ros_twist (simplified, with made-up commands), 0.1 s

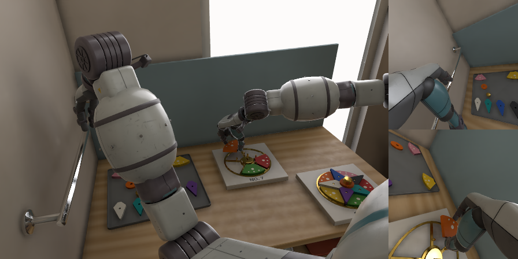R 670 -433 80, 0 -22 -98, 100 -3 1, 34, tips 21 19 153, 22 92 154, 9 54 81. L 723 70 360, 0 0 -100, -100 0 0, 119, tips 21 14 152, 30 -130 154, 6 -130 154. Base. Camera 104 377 723, 60 -63 -50, -74 -67 -5

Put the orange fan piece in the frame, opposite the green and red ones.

right_twist: {linear: {x: -0.014, y: -0.002, z: -0.082}, angular: {x: 0.01, y: -0.01, z: -0.09}}
right_gripper: {position: 0.018}
right_thumb: {thumb_x: 0.000, thumb_y: 0.000, thumb_z: 0.000}
right_index: {index_x: 0.000, index_y: 0.000, index_z: 0.000}
right_middle: {middle_x: 0.000, middle_y: 0.000, middle_z: 0.000}
left_twist: {linear: {x: 0.000, y: 0.000, z: 0.000}, angular: {x: 0.00, y: 0.00, z: 0.00}}
left_gripper: {position: 0.119}
left_thumb: {thumb_x: 0.000, thumb_y: 0.000, thumb_z: 0.000}
left_index: {index_x: 0.000, index_y: 0.000, index_z: 0.000}
left_middle: {middle_x: 0.000, middle_y: 0.000, middle_z: 0.000}
cmd_vel: {linear: {x: 0.000, y: 0.000}, angular: {z: 0.00}}
